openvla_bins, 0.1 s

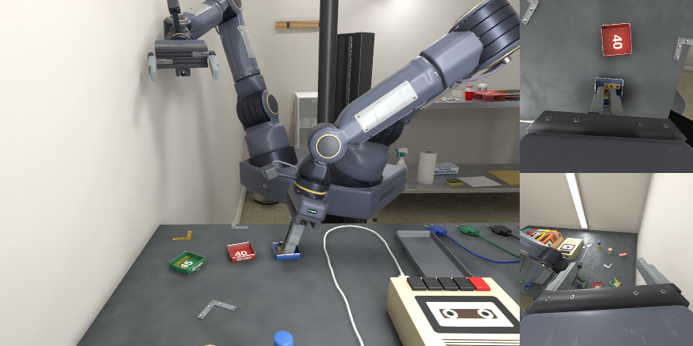R -151 -202 705, 23 65 -73, -97 9 -23, 110. L 58 149 704, -29 92 27, -9 -31 95, 9. Camera 379, -3 -95 -31

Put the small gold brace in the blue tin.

128 128 128 128 128 128 255 128 128 128 128 128 128 55
